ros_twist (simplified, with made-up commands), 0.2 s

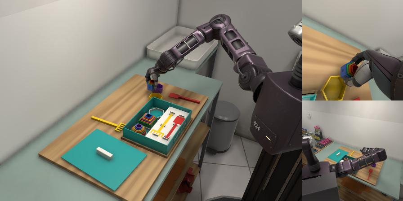R 337 -536 95, 1 0 -100, 26 -96 0, 42, tips 13 12 104, 20 66 105, 5 66 105, -9 35 48, -18 34 43. Base. Camera 675 499 773, -25 -77 -58, -96 28 5

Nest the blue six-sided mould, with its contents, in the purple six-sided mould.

twist: {linear: {x: -0.133, y: -0.133, z: -0.013}, angular: {x: -0.01, y: 0.00, z: -0.92}}
gripper: {position: 0.027}
thumb: {thumb_x: 0.000, thumb_y: 0.000, thumb_z: 0.000}
index: {index_x: 0.000, index_y: 0.000, index_z: 0.000}
middle: {middle_x: 0.000, middle_y: 0.000, middle_z: 0.000}
ring: {ring_x: 0.001, ring_y: 0.004, ring_z: -0.005}
little: {little_x: -0.002, little_y: 0.007, little_z: -0.001}
cmd_vel: {linear: {x: 0.000, y: 0.000}, angular: {z: 0.00}}
